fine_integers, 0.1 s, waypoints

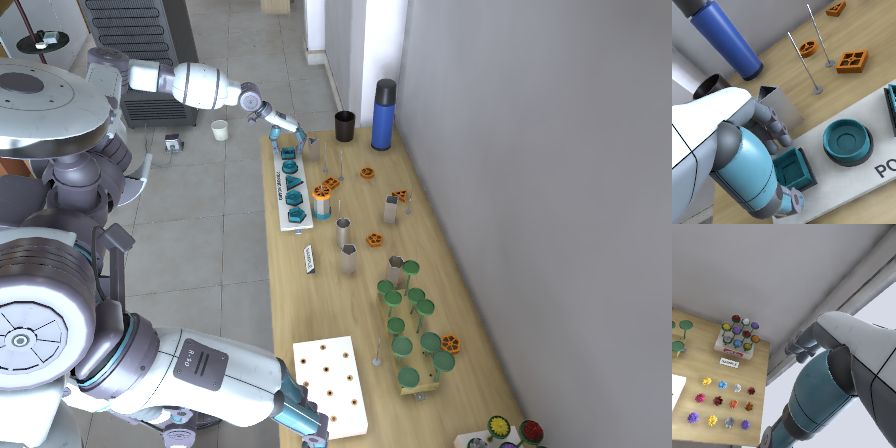R 407 -499 1447, 0 0 -100, 96 -27 0, 119, tips 21 -14 152, 30 130 154, 6 130 155. L 499 724 887, 1 0 -100, -100 0 -1, 59, tips 21 -17 154, 34 -97 155, 9 -97 155. Base. Camera 473 -688 1931, 10 68 -72, 99 -15 0
40688,-49937,144658,-25001,-19012,57,11900,2130,-1359,15191,2995,12959,15360,576,13027,15451,49924,72429,88723,-22227,22144,-148,5944,2114,-1725,15360,3376,-9703,15513,929,-9715,15478,0,0,0

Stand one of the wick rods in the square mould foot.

40627,-49938,144699,-25003,-19013,53,11900,2124,-1353,15192,2996,12954,15362,572,13023,15453,49939,72436,90023,-22244,22185,18,6358,2117,-1604,15337,3375,-10017,15511,926,-10020,15473,21,-34,4
